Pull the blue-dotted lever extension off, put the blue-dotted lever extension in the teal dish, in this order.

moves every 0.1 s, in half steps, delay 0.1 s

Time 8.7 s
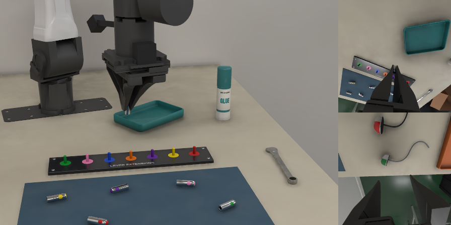C521 R340561351500600502594499535075 L486574448500600503593498536007

L521516599
L517518577500502504500
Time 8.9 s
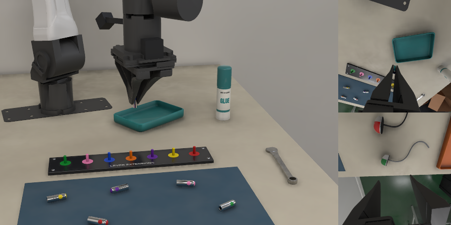C521 R340561351500600502594499535075 L487575455500600503593499536007

L511518555
L507514536
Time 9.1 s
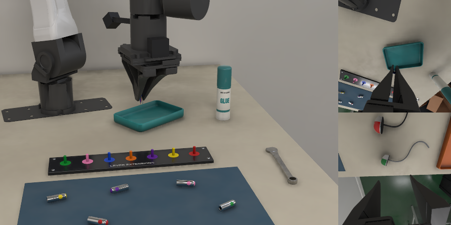C521 R340561351500600502594499535075 L489577465499600504593500536007

hold
hold
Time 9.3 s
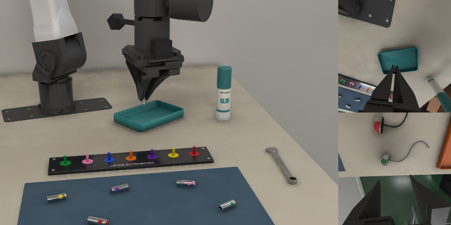C521 R340561351500600502594499535075 L490578468498600504593500536007

hold
L498504500
